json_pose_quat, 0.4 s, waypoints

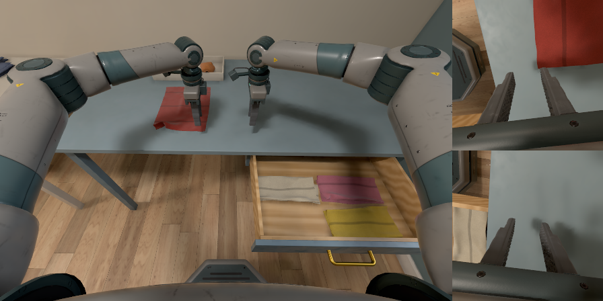R 692 -104 923, 0 0 -100, 100 0 0, 42. L 692 115 922, 0 0 -100, 100 0 0, 44. Base. Head 0 52. Camera 133 4 1431, 61 0 -79, 0 -100 0
{"right": {"position": [0.692, -0.104, 0.923], "rotation": [0.001, -0.707, -0.707, 0.003], "gripper": 0.042}, "left": {"position": [0.692, 0.115, 0.922], "rotation": [0.001, -0.707, -0.707, -0.001], "gripper": 0.044}, "base": [0.000, 0.000, 0.000], "head": [-0.002, 0.908]}

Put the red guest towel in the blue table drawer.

{"right": {"position": [0.692, -0.105, 0.923], "rotation": [0.002, -0.707, -0.707, 0.001]}, "left": {"position": [0.692, 0.114, 0.922], "rotation": [0.002, -0.707, -0.707, -0.002]}, "base": [0.013, 0.048, -0.001]}
